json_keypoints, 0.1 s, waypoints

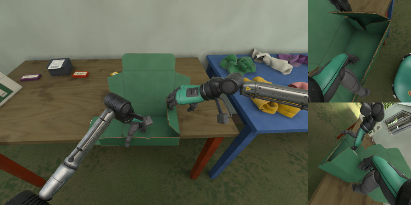R 504 -125 916, 36 2 -93, 15 99 8, 54, tips 15 12 124, 20 80 125, 4 81 125, -12 83 122, -27 84 109. L 438 62 817, -29 17 -94, -80 51 33, 96, tips 15 8 123, 21 -105 124, 4 -106 126, -13 -107 122, -28 -104 102. Base. Head -2 40. Camera 120 -3 1336, 71 -3 -71, -3 -100 0
{"right": {"points": [461.5, -128.2, 1027.7, 498.8, -161.9, 912.6, 509.9, -88.8, 918.7], "thumb": [15.0, 11.6, 124.2], "index": [20.4, 80.1, 125.3], "middle": [3.9, 81.4, 125.1], "ring": [-12.1, 82.9, 121.8], "little": [-27.1, 84.0, 109.4]}, "left": {"points": [472.9, 42.6, 930.4, 391.7, 91.7, 836.7, 484.0, 33.1, 797.9], "thumb": [14.8, 8.1, 122.5], "index": [20.8, -105.5, 123.9], "middle": [4.0, -106.5, 125.6], "ring": [-12.9, -106.6, 121.9], "little": [-28.3, -104.2, 102.3]}, "base": [0.0, 0.0, 0.000], "head": [-0.035, 0.697]}

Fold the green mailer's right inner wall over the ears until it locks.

{"right": {"points": [457.7, -115.9, 1000.9, 510.0, -148.2, 891.2, 513.9, -73.4, 896.7], "thumb": [15.1, 11.6, 124.2], "index": [20.8, 83.4, 125.3], "middle": [3.8, 81.6, 125.2], "ring": [-12.2, 82.8, 121.8], "little": [-27.2, 84.0, 109.4]}, "left": {"points": [474.4, 42.8, 914.2, 389.7, 94.2, 825.3, 478.8, 36.0, 781.3], "thumb": [13.5, 6.5, 122.5], "index": [20.7, -105.4, 123.9], "middle": [5.4, -116.4, 124.1], "little": [-28.3, -104.2, 102.4]}, "base": [-0.2, 0.0, 0.000]}
